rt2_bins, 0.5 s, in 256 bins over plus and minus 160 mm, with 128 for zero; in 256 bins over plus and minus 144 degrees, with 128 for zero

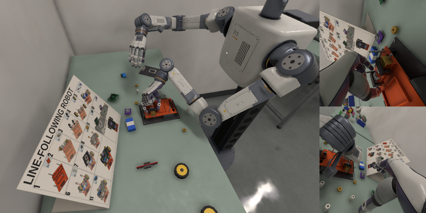R 537 -197 188, 12 32 -94, 35 87 34, 96, tips 15 -12 123, 21 106 124, 4 106 125, -13 107 122, -28 104 102. L 525 25 59, -1 64 -77, -100 -2 0, 30, tips 12 -15 124, 14 -78 125, 7 -44 65, -10 -42 57, -22 -41 52. Base. Camera 646 549 657, -20 -65 -73, -97 25 4

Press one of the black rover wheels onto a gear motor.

0 128 128 128 128 128 128 0 128 128 128 128 128 128 128 128 128 128 128 128 128 128 128 127 128 156 128 128 128 177 129 126 128 128 130 128 128 128 132 128 128 133 128 130 132 128 128 128
